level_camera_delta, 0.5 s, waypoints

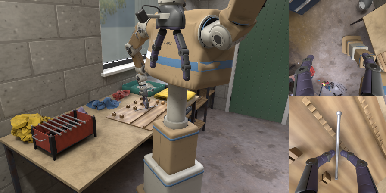R 21 639 1533, 18 97 -16, 30 -21 -93, 13, tips 0 -15 146, 0 15 147. L 61 112 530, 0 100 0, -48 0 88, 126, tips 0 75 146, 0 -74 147. Base. Camera 672, 0 34 94, 100 -1 0

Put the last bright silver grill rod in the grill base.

R500502500500500500487t500508499i500489498 L500500500 B500500500
